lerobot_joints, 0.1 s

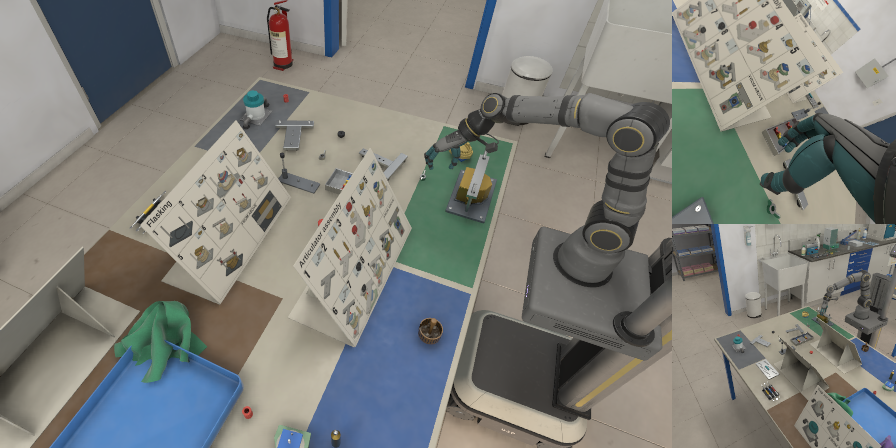R joints 11 7 -13 108 40 43 -68, 488 -98 183, 1 -1 -100, 94 33 1, 42, tips 13 12 105, 17 67 105, 3 67 106. Torso joints 515. Base. Camera 418 862 1032, 24 -59 -77, -93 -37 -1
{"j1.pos": 11.4, "j2.pos": 7.1, "j3.pos": -12.8, "j4.pos": 108.2, "j5.pos": 39.8, "j6.pos": 42.6, "j7.pos": -68.1, "grip.pos": 53, "thumb_x.pos": 12.6, "thumb_y.pos": 12.0, "thumb_z.pos": 104.6, "index_x.pos": 17.3, "index_y.pos": 67.2, "index_z.pos": 105.4, "middle_x.pos": 3.1, "middle_y.pos": 67.0, "middle_z.pos": 105.6, "t1.pos": 515.3, "forward.pos": 0.0, "left.pos": 0.0, "turn_left.pos": 0.0}

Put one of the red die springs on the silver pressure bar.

{"j1.pos": 7.4, "j2.pos": 13.2, "j3.pos": -9.1, "j4.pos": 98.5, "j5.pos": 38.7, "j6.pos": 46.5, "j7.pos": -66.1, "grip.pos": 53, "thumb_x.pos": 12.8, "thumb_y.pos": 11.3, "thumb_z.pos": 104.6, "index_x.pos": 17.2, "index_y.pos": 67.3, "index_z.pos": 105.4, "middle_x.pos": 3.1, "middle_y.pos": 66.4, "middle_z.pos": 105.5, "t1.pos": 515.3, "forward.pos": 0.0, "left.pos": 0.1, "turn_left.pos": 0.0}
